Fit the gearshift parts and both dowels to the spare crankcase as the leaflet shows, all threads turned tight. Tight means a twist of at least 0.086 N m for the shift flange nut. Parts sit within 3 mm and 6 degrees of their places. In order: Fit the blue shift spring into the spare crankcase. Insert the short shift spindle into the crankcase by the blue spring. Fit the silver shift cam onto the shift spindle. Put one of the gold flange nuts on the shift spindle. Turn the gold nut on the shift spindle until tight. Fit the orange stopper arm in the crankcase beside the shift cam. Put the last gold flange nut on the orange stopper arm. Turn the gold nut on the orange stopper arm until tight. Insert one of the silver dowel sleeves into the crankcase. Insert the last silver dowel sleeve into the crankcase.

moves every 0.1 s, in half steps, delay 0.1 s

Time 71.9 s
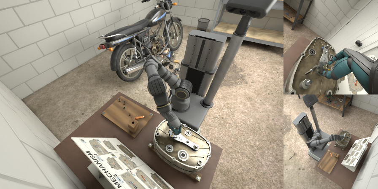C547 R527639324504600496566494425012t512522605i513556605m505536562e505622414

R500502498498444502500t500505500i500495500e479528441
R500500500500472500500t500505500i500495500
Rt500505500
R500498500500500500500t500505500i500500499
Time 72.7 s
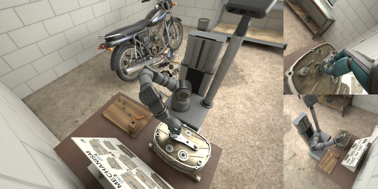C547 R528640323504600497577495436001t512530604i513551606m505536562e505623414

R500500502500608500500m500500497
R500498502500612500500m500500497
R500498502500612500500e619422560
R500500502500614500500m500500497
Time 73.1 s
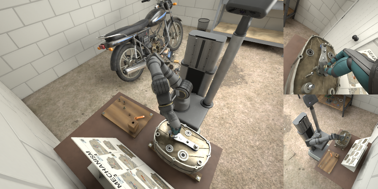C547 R528640323501600495522495402000t512530604i513550606m505536558e521610428

R500500500500614500500e626436510
R500500500500614500500
R500500498500614500500m500500498
R500500500500612500500
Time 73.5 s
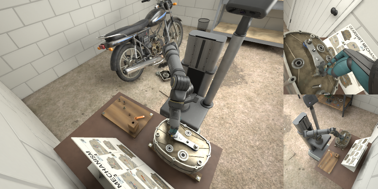C547 R528640324498600496453495412001t513530604i513550606m505537556e543599427

R500500498500612500500e564470430
R498500498500612500500t502516494m500501498
R498500498500612502500
R498500498500612502500
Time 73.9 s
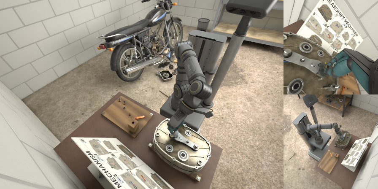C547 R528640324496600498407496463001t512529604i513549606m506537553e554594413

R498500498500612500500
R498500498500610500500
R498500498500598500500
R496500499500578500500t502512496i502488495
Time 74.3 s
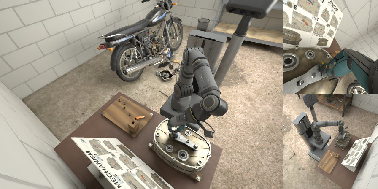C547 R528640323495600502405495530001t512529604i513549606m506538553e560596394

R496500499500550500500t501504499i501496499
Rt501499500i500501500
R498498500500508500500t501499500
Rt501499500i499502500
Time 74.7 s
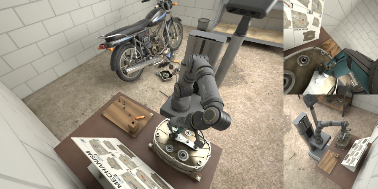C547 R528640323495600503418494557003t511528604i513550606m506538553e561597387

Rt501498500i500502500
R498500500t501495500i500506500m500500501
Rt501493500i500507500m500500502
Rt501496500i500505500m500499506
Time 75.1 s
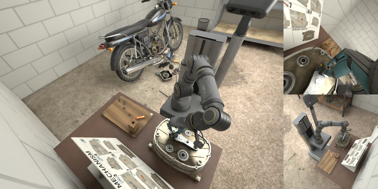C547 R528640323495600503418494557009t512524604i513554606m506538553e561597387

Rm500500505
Rm500500505
R498498502500480498500m500500504
R498494502500452498500m500499503
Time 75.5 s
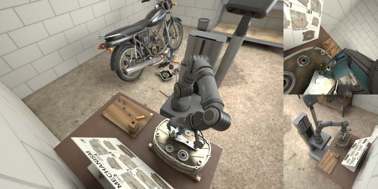C547 R528640323495600503418494557014t512521604i513558606m506537559e561597387

R500494502498418498500m500500502
R500494502498392500500
R500498502498374500500
R498498502498368502500e451502629
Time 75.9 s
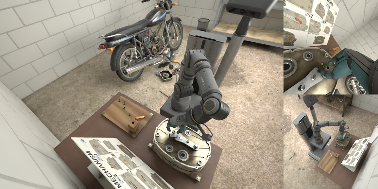C547 R528639323496600501402496518014t513521604i513558606m506537562e558595399

R498500502498368500500m500500501
R498500502500368500500
R496500501500368500500e426534587
R496498501498368500500
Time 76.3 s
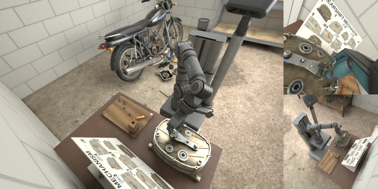C547 R528639324497600497420495440014t513521604i513558606m506537562e549596421

R494498499498368500500e380554537
R494498499498368500500
R496500498500368500500e350580473
R496502498500368500500
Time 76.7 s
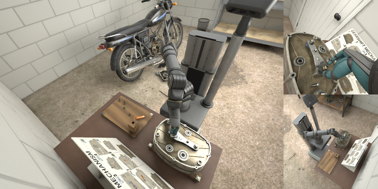C547 R528639324501600494500494400014t513521604i513558606m506537563e523609429

R496504498500366502500
R496504498498366502500t500501500i499498500e405578389
R501504496498380500500t500505500i500494500
R501506496500400500500i500494500
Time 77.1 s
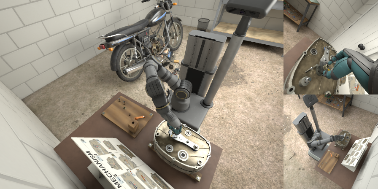C547 R527639324504600496566494425013t513521604i513558606m506537563e507620417

R502504496500432500500t500505500i501493500
R502500500500462502500t500504500i501493500
Rt500504500i500498499
R500498502500496502500t500504500
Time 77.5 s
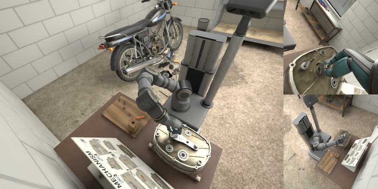C547 R528640323506600498594494466005t513527605i513551606m506537563e503626402

R498500500500516500500t500505500
R498500500500540500500t500503499i501491498m500500499
R498498502500572500500t501509497i502485496m500500497e514476578
R499498504500598500500t502514494i504480493
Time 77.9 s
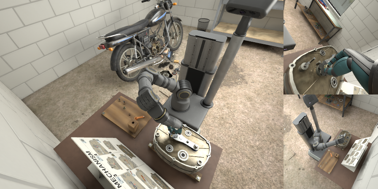C547 R528640323505600497589494454002t512529605i513551606m506537562e504624408

R498498504500614500500t502515494m500500497
R499500504500618500500m500500497e583430604
R502498502500618500500t505513495i495483492
R502498502500620498500t508512495i493484492m500500497
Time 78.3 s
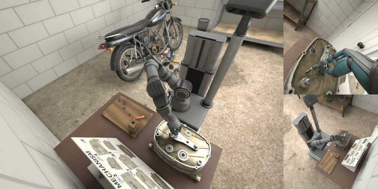C547 R527640323502600495540495408000t508533603i524545605m506537558e517612426

R502498502500620498500t506511496i492488495e637426534
R502500500500620500500
R498500500500618500500i500482493m500500498e617450483
R498502500500620500500
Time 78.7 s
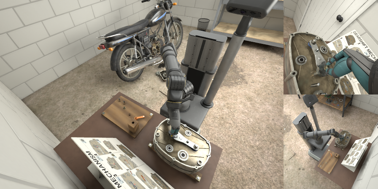C547 R528640324499600495467495406000t509531603i517549606m506537556e541600429

R498500500500620500500t503513495m500500498
R500500498500620502500t505512496i491490495m500501498
R501500496502618502500t508512496i492489494
R498500498502618500500
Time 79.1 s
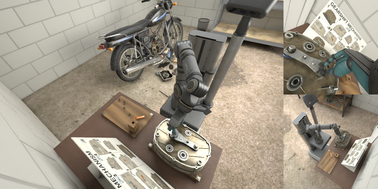C547 R528640323496600497412495453000t505534602i519546606m506538553e554595416

R496500501502620500500i501481492
R498500502500620500500t506515495
R498500502500608500500t503516494
R498500502500590500500t501515495i503482493
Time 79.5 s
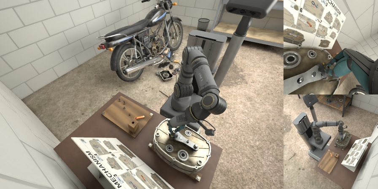C547 R528640323495600501403495525001t509530604i513549606m506538553e559595395

R498500502502560500500t501507498i501492497
R500500502502532500500t502500500i500501500
Rt502499500i499502500
Rt502498500i499502500
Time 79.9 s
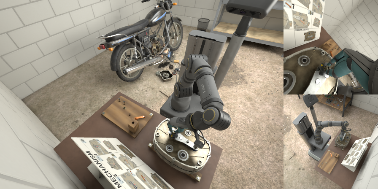C547 R528640323496600503418495557003t507528604i513550606m506538553e560597387

Rt501498500i499502500
Rt501496500i499503499
Rt502492500i499509499m500498503
Rt503495500i500507499m500499503
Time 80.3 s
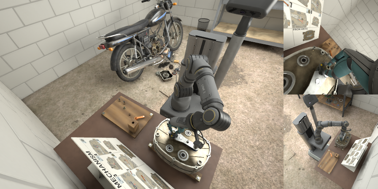C547 R528640323496600503418495557006t509526604i513552606m506538553e560597387

Ri500504500m500499506
R498500500500498500500t502500500m500500505
R498496500500476500500m500500505
R498494500498446500500m499500504
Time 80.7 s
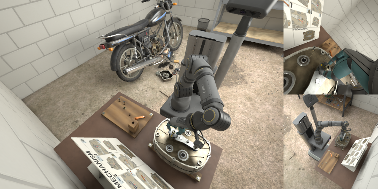C547 R528640323496600503417495556013t512521604i513558605m506536559e560597388

R500492502498410500500m499500502
R499496504498384500500m500500501
R499498504500370500500e465492631
R498500504500366500500m500500501
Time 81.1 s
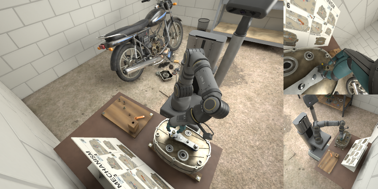C547 R528639323495600500400495502013t512521604i513558605m505536562e557594407

R498500502500364500500
R496500501498364500500
R496498501498364500500e423536583
R496498499498366500500
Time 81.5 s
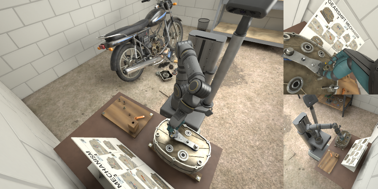C547 R528639324497600496432495427013t512521604i513558605m505536562e546598427

R496498499498366500500e370556525
R494498499498366500500
R494500499500364500500e346580460
R494502497500364502500
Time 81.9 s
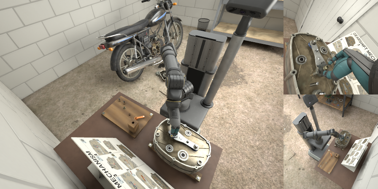C547 R528639324501600494498494400013t512521604i513558605m505536562e529606430

R497504496500362502500
R499506496498366502500t501501501i500497500e413574378
R501506496500380500500t501504501i500494500
R502504496500402500500
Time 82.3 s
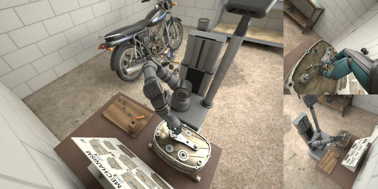C547 R527639323505600496580494440012t512522604i513557606m505536562e504623409

R502502498500436500500t500505500i500494500
R502500500500468500500t500506500i501494500
R500498500500490502500t500506500i501494500
R500498500t500506500i500499500
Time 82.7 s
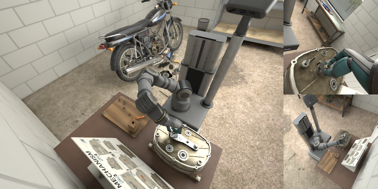C547 R528640323506600498596494474005t513527605i513552606m505536562e503626400

R498498500500520500500t500503499i501495499
R498500502500548500500t501508497i502488496m500500499
R498500502500582500500t501514494i503482493m500500497
R499500504500604500500t501516494i503480492e534456611
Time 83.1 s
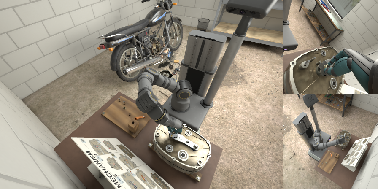C547 R528640323505600498591494458001t513530605i514551606m505536562e504623407

R499498504500618500500t502516494m500500497
R499498504500622500500m500500497
R500498502500622500500e614424585
R500500502500622500500m500500497
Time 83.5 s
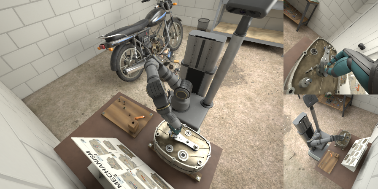C547 R528640323503600496550495413000t512530604i513550606m505536559e513614422

R500500502500622500500e637432534
R500500500500622500500
R500500500500622500500m500500498
R500500500500622500500e598460458
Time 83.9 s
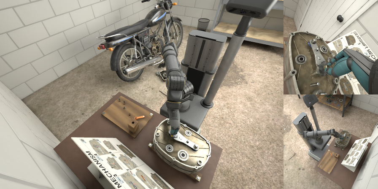C547 R528640324499600495477495403000t512530604i513550606m505536556e537602430

R500500500500622500500
R500500498500622500500m500501498
R500500498500622500500
R498500498500622500500
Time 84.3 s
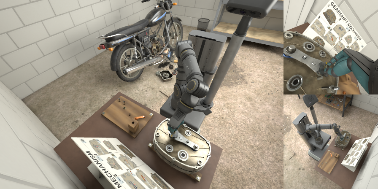C547 R528640323496600498411496454001t512530604i513550606m505537554e555594415

R498500498500622500500
R498500498500620500500
R498500498500606502500
R498500500502586502500t503513496i502486495
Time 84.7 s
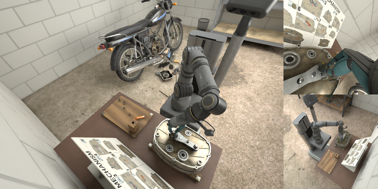C547 R528640323496600501404496527001t512529604i514549606m505538553e559595395

R498500500500556500500t502505499i501495499
R498500500500528498500t501500500i500501500
Rt500499500i500501500
R498500500500502500500t501498500i500501500
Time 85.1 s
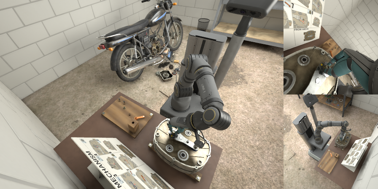C547 R528640323496600503418495557003t511528605i513551606m505538553e559597387

Rt501498500i500502500
Rt501495499i500505499m500500501
Rt500493500i499507499m500500502
Rt500495500m500499506
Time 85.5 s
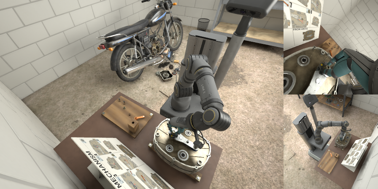C547 R528640323496600503418495557008t512525604i513554606m505538553e559597387

Ri499503500m500499504
Rm500498504
R498496502500480500500t501500500m500499503
R498494502500454500500i500499500
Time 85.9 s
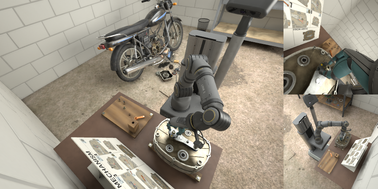C547 R528640323496600503418495557014t512521605i513558605m505536558e560597387

R498492504500418500500m500500502
R500496502500394500500
R500498502500376500500m500501501
R500498502500372500500m500501501e467502627
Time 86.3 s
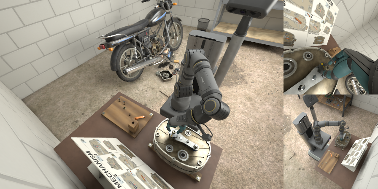C547 R528639323495600500400495509013t513521605i513558605m505535561e558594405

R498498504500370500500m500501501
R498500502500370500500m500501501
R496500501498370500500e440528589
R496498499498370500500
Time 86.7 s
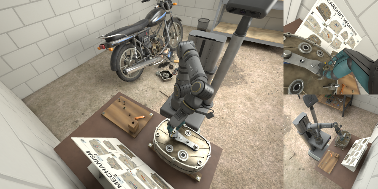C547 R528639324496600497425495434014t513521605i513558605m505536562e550597425

R494498499498370500500e394540541
R494498499500370500500
R494500499500368500500e357562483
R494502497500368500500
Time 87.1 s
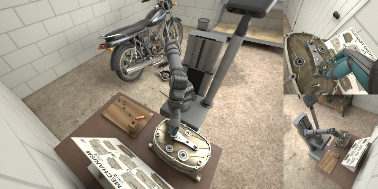C547 R528639324499600495486495401014t513521605i513558605m505537562e535602430

R496504498500368500500e367578424
R499504496500370500500t500501500i500498500
R499506496500382500500t500505500i500494500
R501506496500400500500t500505500
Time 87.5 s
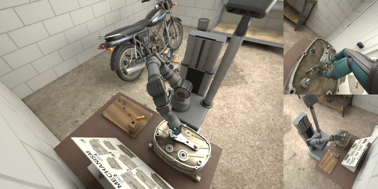C547 R527639324504600496570495429013t513521605i513557606m505537562e508618414

R502504498500432500500t500505500i501494500
R502500498500464500500t500505500i500499500
R500498500t500505500
R500498500500496502500t500505500
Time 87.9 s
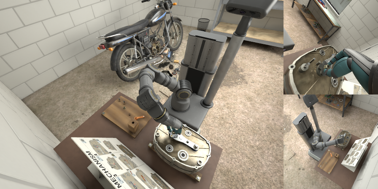C547 R528640323506600498592494462004t513527605i513552606m505537562e505622404

R500498502500514502500
R500498500500540500500t500505498i501493498e508488543
R500498502500572500500t501511496i502487496m500500497
R500500502500596500500t502516493i503482493
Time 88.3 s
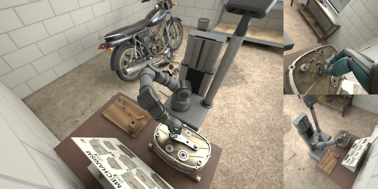C547 R528640323505600498589495454002t513530605i513552606m505537562e506621407

R499500504500610500500i503484494
R500498502500616500500i503484494m500500497e597434593
R500498502500618500500
R500498500500618500500m500500497
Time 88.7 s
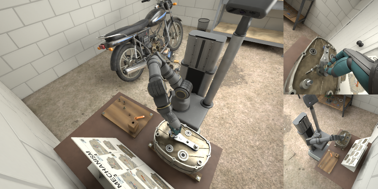C547 R528640323502600496544495410000t512531604i514551605m505537559e517611424

R502500500500618500500t503514495m500500497e632442523
R502500500500616500500
R500500500500616500500
R500500498500616500500m500500498
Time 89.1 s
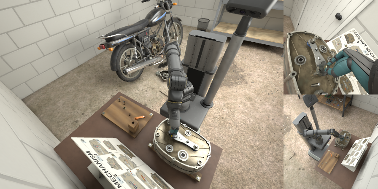C547 R528640324498600496464495407001t512531604i514551605m506537555e545599428

R500500498500618500500e563474438
R500500498500618500500
R500500498500618502500
R498500498500616502500
